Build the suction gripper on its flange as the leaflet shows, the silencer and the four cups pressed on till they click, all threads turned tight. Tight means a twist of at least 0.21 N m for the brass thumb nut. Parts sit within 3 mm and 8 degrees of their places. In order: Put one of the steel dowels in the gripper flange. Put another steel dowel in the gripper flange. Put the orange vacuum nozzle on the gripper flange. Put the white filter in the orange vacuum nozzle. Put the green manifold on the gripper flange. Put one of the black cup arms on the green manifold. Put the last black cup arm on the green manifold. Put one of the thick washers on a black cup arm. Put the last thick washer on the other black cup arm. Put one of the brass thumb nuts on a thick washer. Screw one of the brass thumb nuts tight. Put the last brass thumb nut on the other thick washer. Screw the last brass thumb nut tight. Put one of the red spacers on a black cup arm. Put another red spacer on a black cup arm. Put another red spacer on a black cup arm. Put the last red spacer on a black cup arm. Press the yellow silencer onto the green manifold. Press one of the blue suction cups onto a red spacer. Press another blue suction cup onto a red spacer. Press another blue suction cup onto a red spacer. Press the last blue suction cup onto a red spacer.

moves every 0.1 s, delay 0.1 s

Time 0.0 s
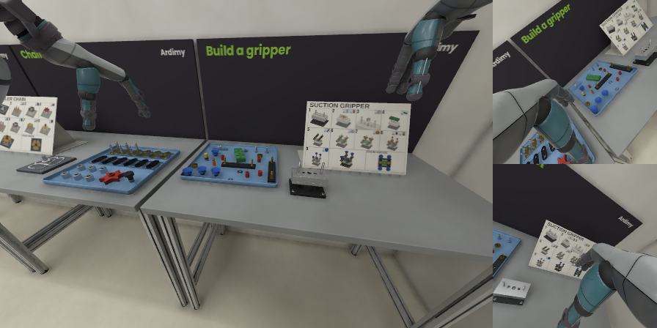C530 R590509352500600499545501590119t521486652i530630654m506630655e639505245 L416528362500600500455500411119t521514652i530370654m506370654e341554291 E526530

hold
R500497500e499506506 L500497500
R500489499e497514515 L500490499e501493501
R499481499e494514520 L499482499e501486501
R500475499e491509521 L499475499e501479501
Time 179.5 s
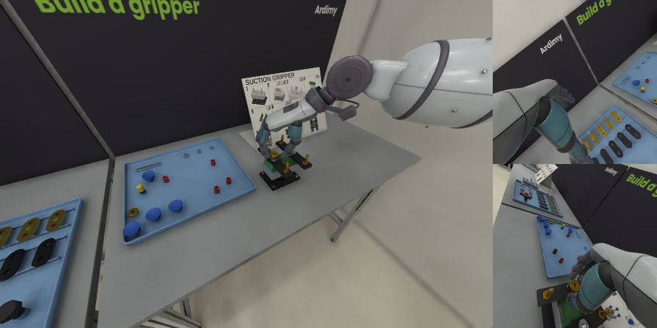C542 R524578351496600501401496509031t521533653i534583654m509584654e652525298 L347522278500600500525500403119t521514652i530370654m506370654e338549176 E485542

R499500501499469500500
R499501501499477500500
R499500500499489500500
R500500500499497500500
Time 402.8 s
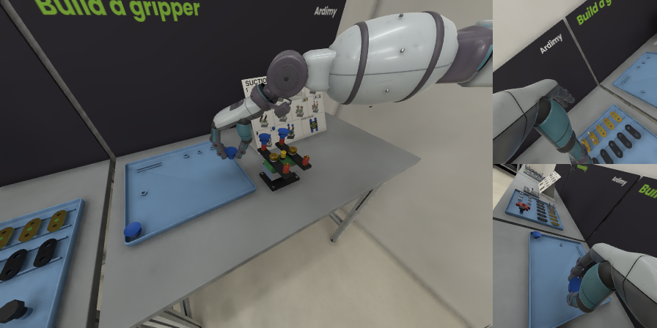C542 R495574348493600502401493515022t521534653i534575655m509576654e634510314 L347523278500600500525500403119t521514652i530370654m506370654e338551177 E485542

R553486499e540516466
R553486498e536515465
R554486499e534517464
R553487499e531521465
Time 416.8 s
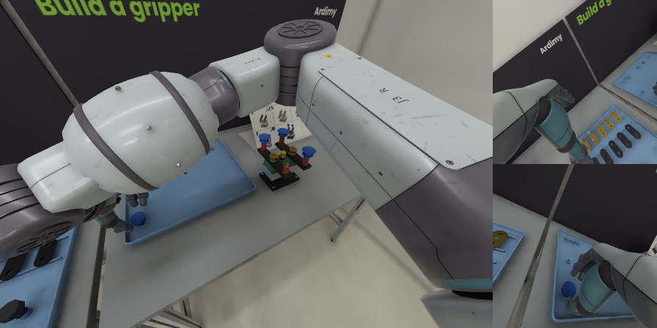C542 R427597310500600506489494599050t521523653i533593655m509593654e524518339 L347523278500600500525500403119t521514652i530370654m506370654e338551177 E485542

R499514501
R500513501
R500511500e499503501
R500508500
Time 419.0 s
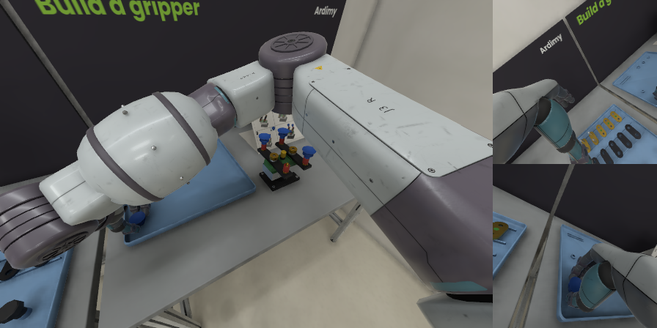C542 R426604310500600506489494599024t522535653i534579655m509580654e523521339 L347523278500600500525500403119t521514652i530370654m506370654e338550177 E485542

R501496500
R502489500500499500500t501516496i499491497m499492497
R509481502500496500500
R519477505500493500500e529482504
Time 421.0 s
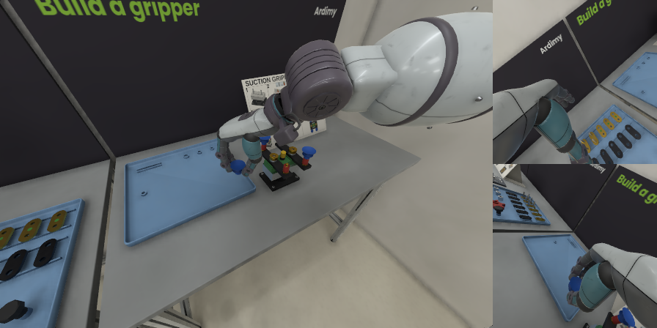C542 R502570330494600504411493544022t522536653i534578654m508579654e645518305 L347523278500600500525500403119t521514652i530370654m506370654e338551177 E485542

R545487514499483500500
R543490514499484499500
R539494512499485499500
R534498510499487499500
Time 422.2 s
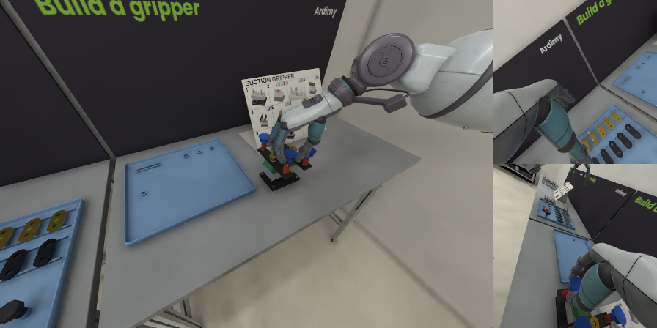C542 R531570338494600500400494506022t522536653i534578654m508579654e660529288 L347523278500600500525500403119t521514652i530370654m506370654e338551177 E485542

hold
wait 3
R499503500
R499505499
R500506499
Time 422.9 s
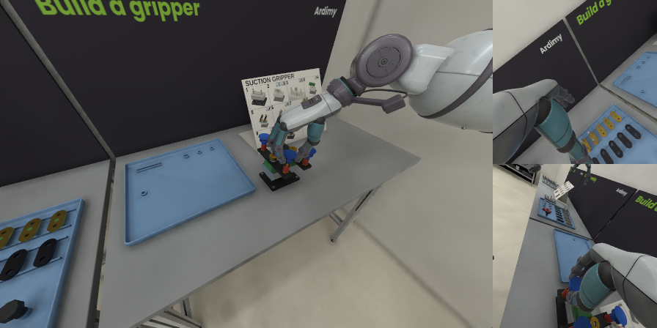C542 R531571338494600500400494506022t522536653i534578654m508579654e660529288 L347523278500600500525500403119t521514652i530370654m506370654e338551177 E485542

R500506500
R500506500
R500505500
R500503500
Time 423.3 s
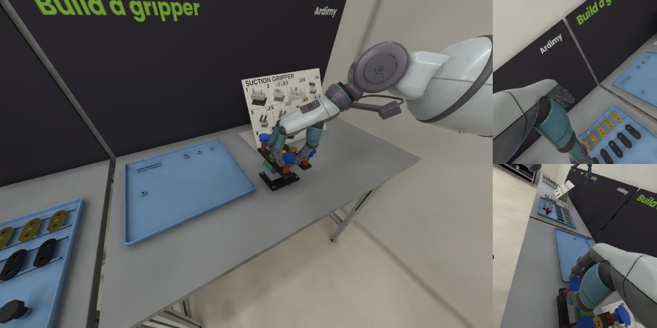C542 R531573338494600500400494507022t522536653i534578654m508579654e660530288 L347523278500600500525500403119t521514652i530370654m506370654e338551177 E485542

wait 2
Rt501508498i499496499m500496499
Rt500500499i500499500m500499500
Rt500499500i500501500m500501500
hold
Rt500500501i500501500m500502500
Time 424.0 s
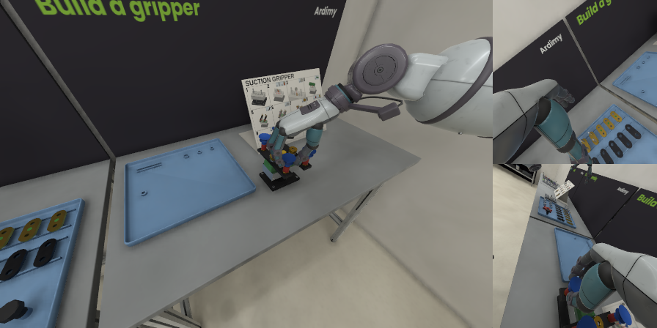C542 R531573338494600500400494507025t522534653i534579654m508579654e660530288 L347523278500600500525500403119t521514652i530370654m506370654e338551177 E485542

Rt500499500i500502500
Rt500496500i500506500m500506500
Rt500491499i500511500m500509500
Rt500491500i500511500m500510500
hold
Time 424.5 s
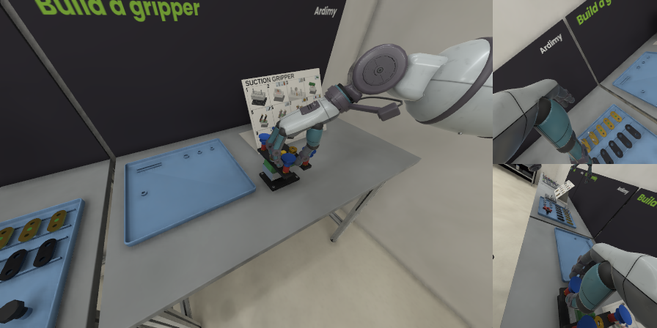C542 R531574338494600500400494507039t521528653i534587654m509587654e660530288 L347523278500600500525500403119t521514652i530370654m506370654e338551177 E485542

hold
hold
hold
hold
R500493500e500494499
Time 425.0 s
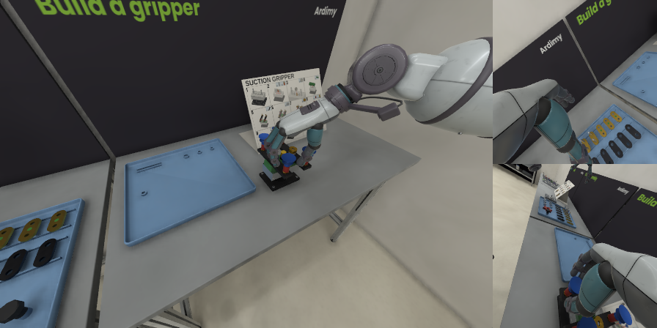C542 R531574338494600500400494507048t521523653i534592654m509592654e660530288 L347523278500600500525500403119t521514652i530370654m506370654e338551177 E485542

R500485500
R500481500
R498482500499500501500
R493487501500500502500
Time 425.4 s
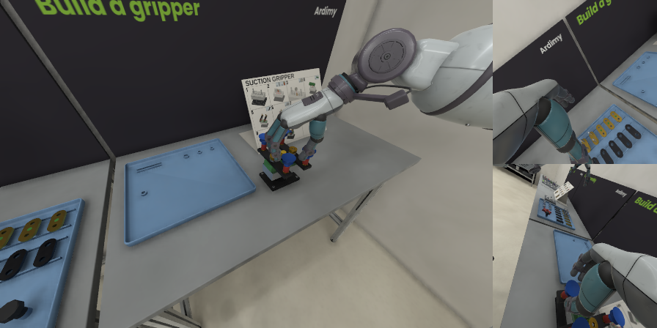C542 R531566338493600500400493507048t521523653i534592654m509592654e660528288 L347523278500600500525500403119t521514652i530370654m506370654e338550177 E485542

R487493501500500503500
R482497501500500504500
R482499502501500505500
R486502501
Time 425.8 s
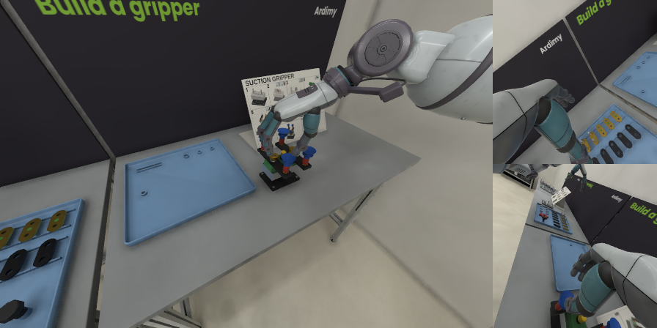C542 R524564338488599501401488506048t521523653i534592654m509592654e657527291 L347523278500600500525500403119t521514652i530370654m506370654e338550177 E485542

R492504500500500502500
R496507500
R500509500500500501500
R501508500
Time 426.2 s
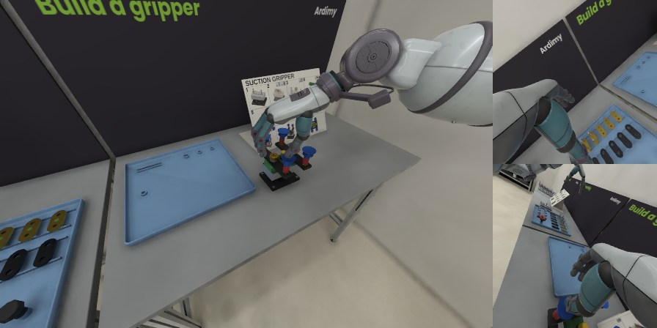C542 R521567338486599501401486506048t521523653i534592654m509592654e657528292 L347523278500600500525500403119t521514652i530370654m506370654e338550177 E485542

R502507500
R501510500
R501511501
R500510501t499497501
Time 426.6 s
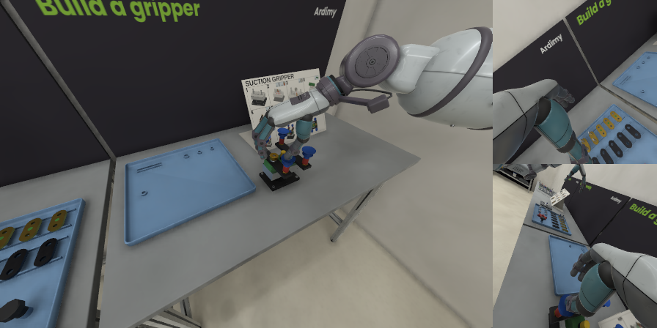C542 R522568339487599501401487507045t522526652i534592654m509592654e657528293 L347523278500600500525500403119t521514652i530370654m506370654e338551178 E485542

R500510501
Rt499495501
hold
R500509501t498494501
R500502501t498493501
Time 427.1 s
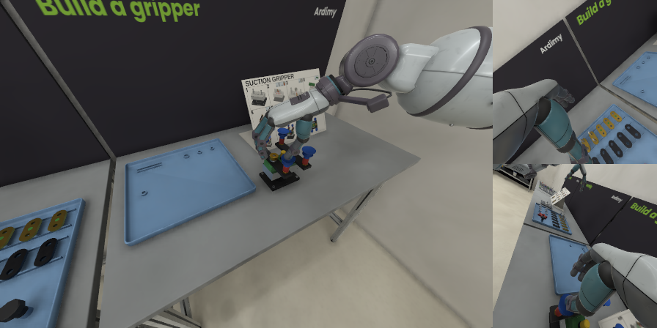C542 R522568339488599501401488507045t522527652i534592654m509592654e657528293 L347523278500600500525500403119t521514652i530370654m506370654e338551178 E485542

R500494501e501496497
R501481500t498493501
R502470497t500499500
R507467489t501503500
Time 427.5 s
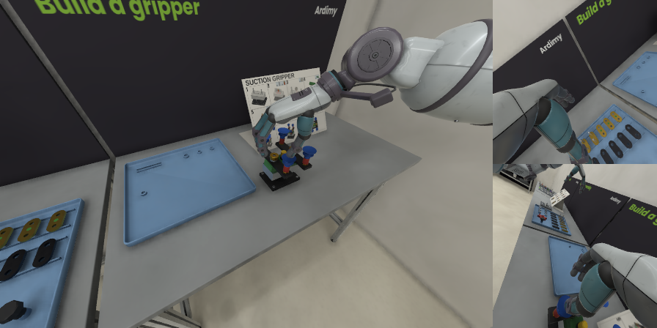C542 R522562338486599501401486506052t520520654i534592654m509592654e657525291 L347523278500600500525500403119t521514652i530370654m506370654e338550177 E485542

R514469482
R521473473
R526479466
R528484465
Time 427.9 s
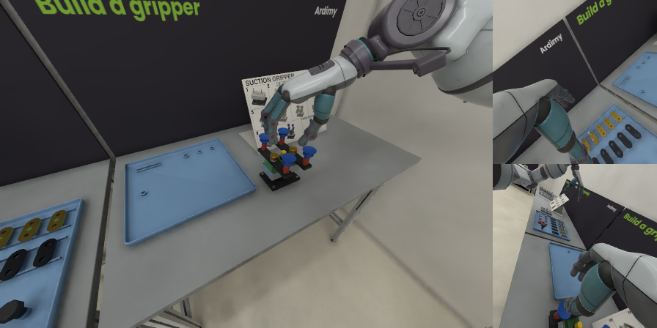C542 R529550329486599501401486506049t521523654i534592654m509592654e663527282 L347523278500600500525500403119t521514652i530370654m506370654e338550177 E485542

R526487467
R522489471
R519491475
R516493480
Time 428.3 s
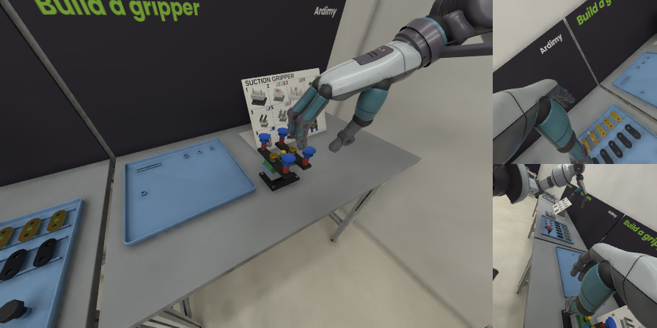C542 R541544315486599502401485506049t521523654i534592654m509592654e669532269 L347523278500600500525500403119t521514652i530370654m506370654e338550177 E485542

R512494483
R509495488
R506497492
hold
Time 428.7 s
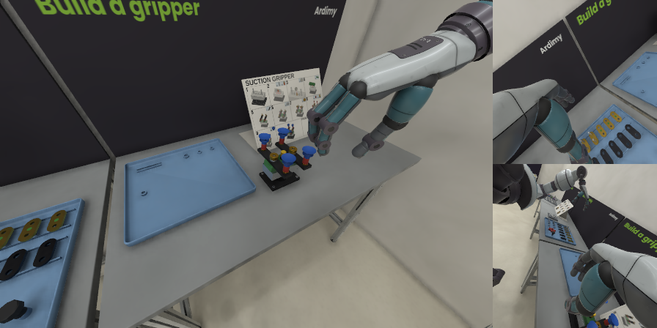C542 R545542309486599501401486506049t521523654i534592654m509592654e671535263 L347523278500600500525500403119t521514652i530370654m506370654e338550177 E485542

hold
hold
R500500500
hold
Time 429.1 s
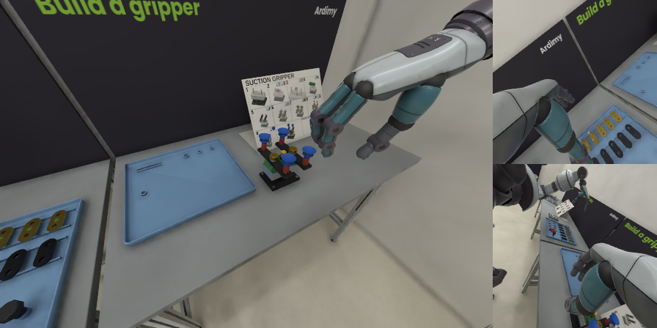C542 R545542309486599501401486506049t521523654i534592654m509592654e671534263 L347523278500600500525500403119t521514652i530370654m506370654e338550177 E485542

hold
hold
hold
hold
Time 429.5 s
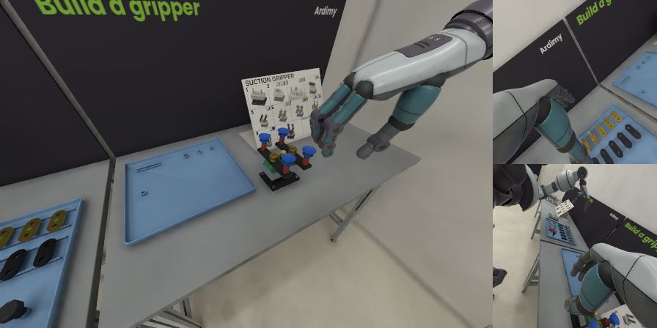C542 R545542309486599501401486506049t521523654i534592654m509592654e671534263 L347523278500600500525500403119t521514652i530370654m506370654e338550177 E485542

hold
hold
hold
hold
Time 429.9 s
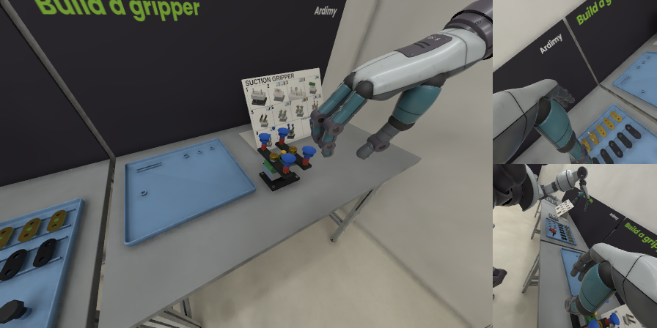C542 R545542309486599501401486506049t521523654i534592654m509592654e671534263 L347523278500600500525500403119t521514652i530370654m506370654e338550177 E485542

done
